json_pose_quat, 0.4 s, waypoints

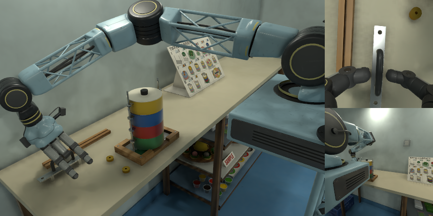R 668 453 59, -4 -29 -96, -100 -3 5, 25, tips 0 -26 158, 30 125 157, 0 22 159, -30 120 161. Base. Camera -72 759 592, 59 -67 -45, -76 -64 -4
{"arm": {"position": [0.668, 0.453, 0.059], "rotation": [0.120, 0.713, -0.685, 0.085], "gripper": 0.025, "thumb": [0.000, -0.026, 0.158], "index": [0.030, 0.125, 0.157], "middle": [0.000, 0.022, 0.159], "ring": [-0.030, 0.120, 0.161]}, "base": [0.000, 0.000, 0.000]}

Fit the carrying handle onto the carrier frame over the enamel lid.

{"arm": {"position": [0.668, 0.453, 0.058], "gripper": 0.016, "thumb": [0.000, -0.021, 0.158], "middle": [0.000, 0.018, 0.160], "ring": [-0.030, 0.124, 0.157]}}
